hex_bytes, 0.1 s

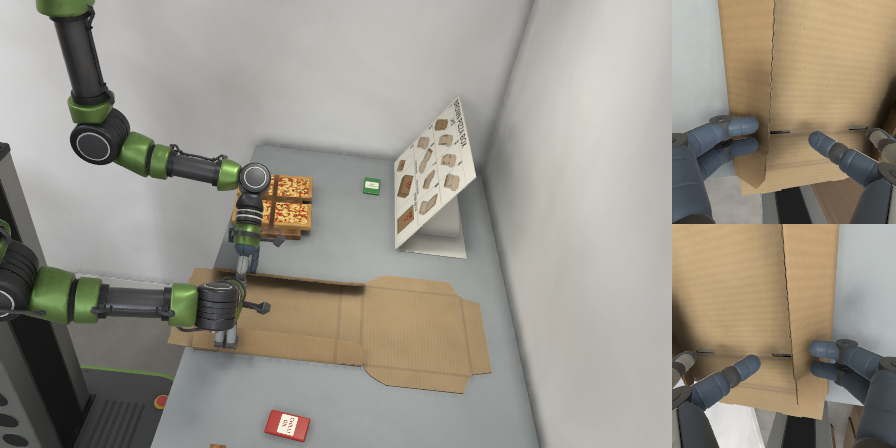R -134 979 797, 2 97 23, -6 23 -97, 47, tips 0 -32 130, 12 32 129, -12 33 129. L -123 976 934, -1 97 -22, -7 -22 -97, 48, tips 0 33 129, 12 -32 128, -12 -33 128. Base. Camera 1828, 6 64 76, 100 -9 0

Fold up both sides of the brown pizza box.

7F77F382B833800801BBE8008008008008008008008008007FD81082E7D2806800BAA800800800800800800800800800800800800
